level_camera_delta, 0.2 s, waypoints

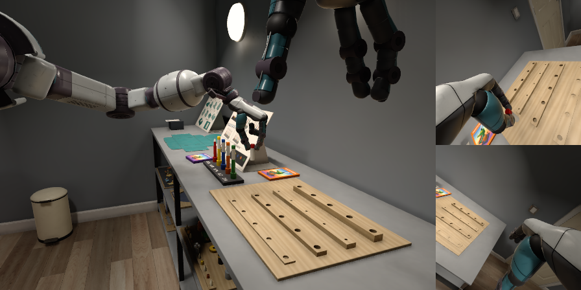R 115 10 314, 0 100 0, 93 0 37, 119, tips 21 -14 152, 30 130 154, 6 130 155. L 117 224 923, 4 100 0, -98 4 21, 1, tips 22 -42 153, 25 -72 155, 9 -55 79. Base. Camera 415, 0 23 97, 100 2 0

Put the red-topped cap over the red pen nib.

R500500500500500500500 L481482554500500500499t501488496i502511496m500500500 B500500500
